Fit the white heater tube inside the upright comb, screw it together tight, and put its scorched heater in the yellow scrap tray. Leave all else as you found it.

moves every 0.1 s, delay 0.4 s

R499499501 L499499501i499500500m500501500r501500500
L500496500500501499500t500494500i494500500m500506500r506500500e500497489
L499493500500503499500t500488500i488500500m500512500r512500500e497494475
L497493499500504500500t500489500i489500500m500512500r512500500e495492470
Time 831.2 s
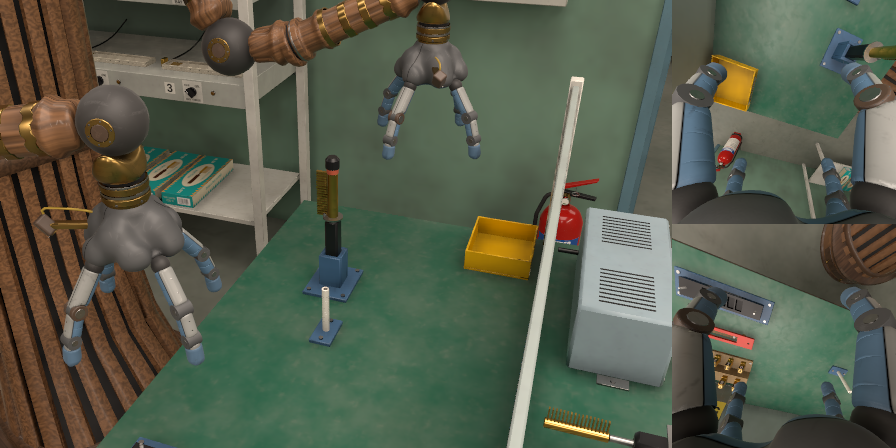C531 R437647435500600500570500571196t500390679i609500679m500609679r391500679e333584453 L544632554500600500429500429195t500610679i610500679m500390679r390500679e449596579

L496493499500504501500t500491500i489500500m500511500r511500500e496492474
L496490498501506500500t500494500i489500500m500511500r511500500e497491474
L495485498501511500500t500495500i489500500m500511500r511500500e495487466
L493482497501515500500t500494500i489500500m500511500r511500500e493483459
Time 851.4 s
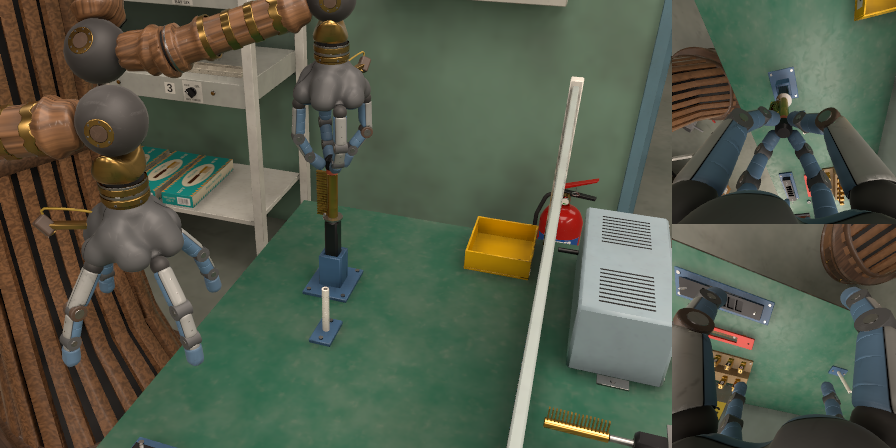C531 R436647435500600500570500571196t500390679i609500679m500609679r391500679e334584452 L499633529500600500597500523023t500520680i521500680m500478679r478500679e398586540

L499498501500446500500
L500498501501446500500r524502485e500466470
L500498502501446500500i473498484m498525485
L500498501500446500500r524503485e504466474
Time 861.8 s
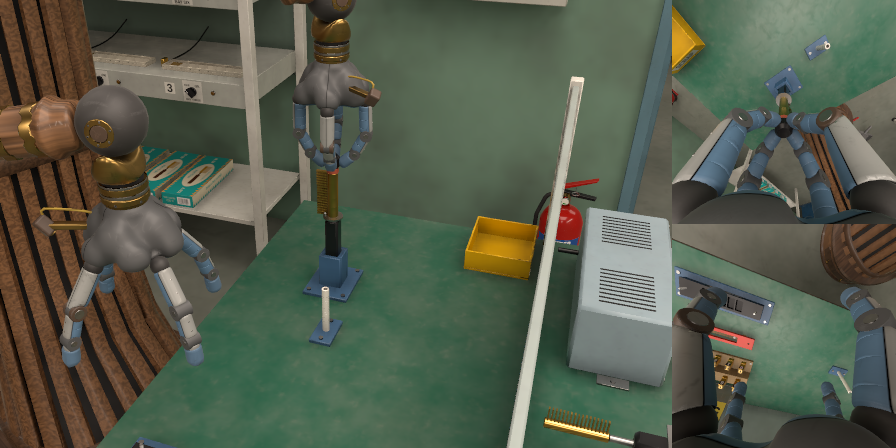C531 R436648435500600500570500571196t500390679i609500679m500609679r391500679e333584453 L499632528500600500487500401018t500519678i520500678m500481678r482500678e410517497

L500499502500538500500t500502499i502500499m500498499r498500499e494515503
L500499502500546500500t500505500i505500500m501495500r494500499
L500499501499549500500t500506501i506500501m501495501r493500500
L500501502499551500500t500504501i504500501r495500501e492526507
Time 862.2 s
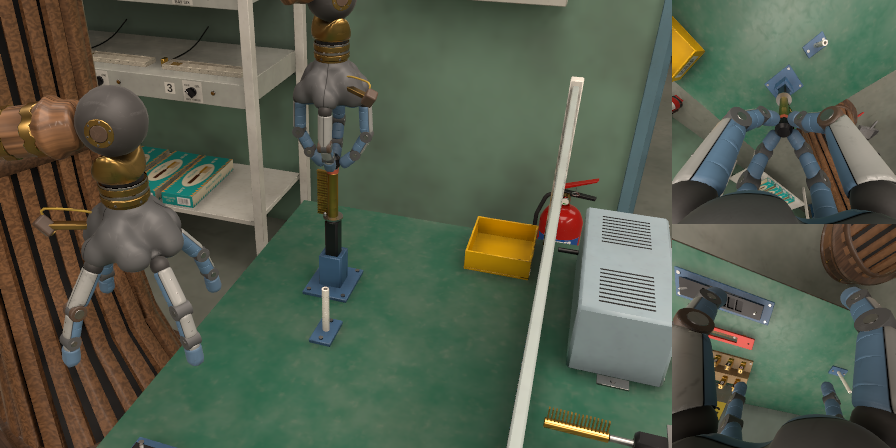C531 R436648435500600500570500571196t500390679i609500679m500609679r391500679e333584453 L499632529500600500477500403023t500521678i522500679m500478678r479500679e410518497

L500500502500551500500r498500501
L500500502500551500500e493524508
L500500502500551500500
L500500501500551500500
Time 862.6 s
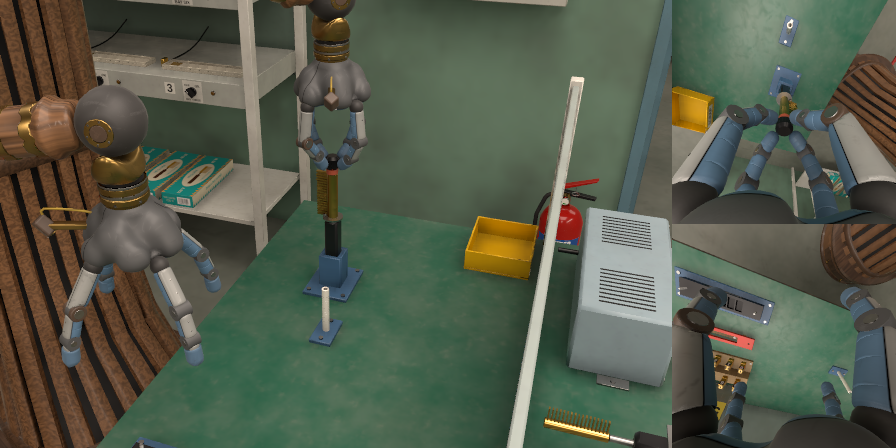C531 R436648435500600500570500571196t500390679i609500679m500609679r391500679e333584453 L499632528500600500423500437032t500526678i526500678m500474678r474500678e405527499

L499500501500551500500e495527512
L500500502499551500500
L500500502499551500500
L500500502500551500500e498529516
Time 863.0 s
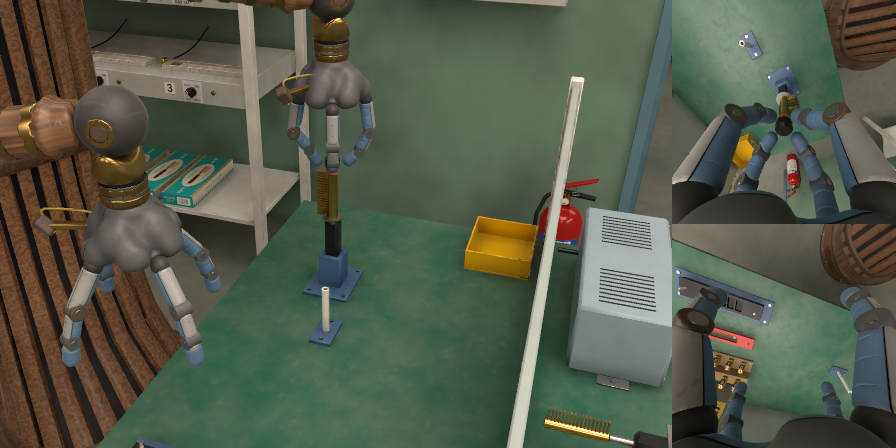C531 R436647435500600500570500571196t500390679i609500679m500609679r391500679e334584453 L499632529500600500400500509035t500528679i527500679m500473679r472500679e401538503

L500500502500552500500
L500500501500553500500e499530519
L500500502500554500500
L500499502500554500500e502530523
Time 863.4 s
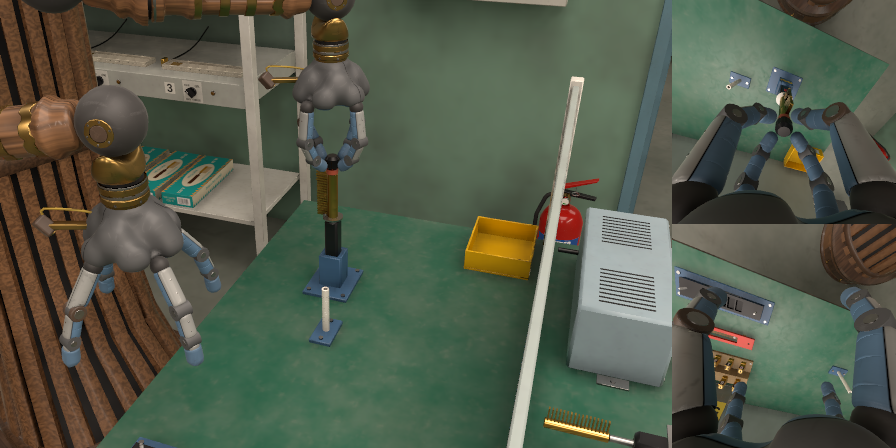C531 R436648435500600500570500571196t500390679i609500679m500609679r391500679e334584453 L499632529500600500435500576035t500528679i527500679m500473679r472500679e397551509

L500500502499554501500
L500500501499553501500e506530526
L500500502499553500500
L500500502499551500500e507528528
